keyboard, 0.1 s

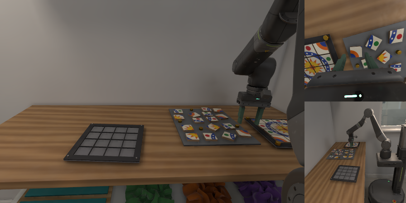R 412 307 632, 0 100 -1, -99 0 11, 57. Base. Camera 387, 1 34 94, 100 -3 0

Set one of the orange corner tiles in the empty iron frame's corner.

> d1 f6 w1
